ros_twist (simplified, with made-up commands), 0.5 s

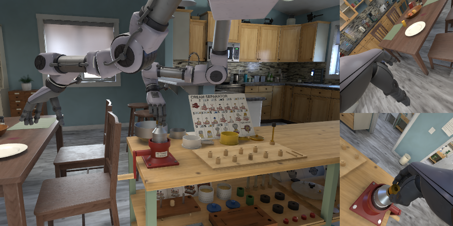R 307 -345 999, 0 0 -100, -55 84 0, 27, tips 15 25 125, 22 67 126, 5 68 126, -11 40 66, -27 38 59. L 641 -27 1046, 0 0 -100, -100 0 0, 96, tips 15 12 123, 26 -105 124, 5 -106 125, -16 -106 122, -40 -102 103. Base. Camera 24 682 1241, 22 -96 -19, -97 -23 0

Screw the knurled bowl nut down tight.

right_twist: {linear: {x: -0.001, y: -0.001, z: 0.000}, angular: {x: 0.00, y: 0.00, z: 0.00}}
right_gripper: {position: 0.008}
right_thumb: {thumb_x: 0.004, thumb_y: 0.052, thumb_z: -0.017}
right_index: {index_x: -0.002, index_y: -0.029, index_z: -0.009}
right_middle: {middle_x: 0.000, middle_y: -0.028, middle_z: -0.009}
right_ring: {ring_x: 0.000, ring_y: 0.000, ring_z: -0.011}
right_little: {little_x: 0.000, little_y: 0.000, little_z: -0.009}
left_twist: {linear: {x: 0.000, y: 0.000, z: 0.000}, angular: {x: 0.00, y: 0.00, z: 0.00}}
left_gripper: {position: 0.096}
left_thumb: {thumb_x: 0.000, thumb_y: 0.000, thumb_z: 0.000}
left_index: {index_x: 0.000, index_y: 0.000, index_z: 0.000}
left_middle: {middle_x: 0.000, middle_y: 0.000, middle_z: 0.000}
left_ring: {ring_x: 0.000, ring_y: 0.000, ring_z: 0.000}
left_little: {little_x: 0.000, little_y: 0.000, little_z: 0.000}
cmd_vel: {linear: {x: 0.000, y: 0.000}, angular: {z: 0.000}}
